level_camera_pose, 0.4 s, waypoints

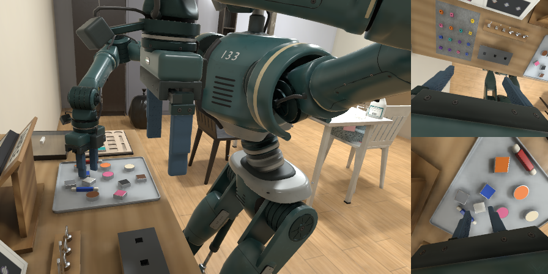R -300 406 753, 1 100 0, 30 0 95, 39. L -41 146 355, 0 100 0, -37 0 93, 110. Base. Camera 455, 3 34 94, 100 -9 0
R425602438501600500530500595039 L490536339500600500463500593110 B500500500

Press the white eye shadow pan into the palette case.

R425602439
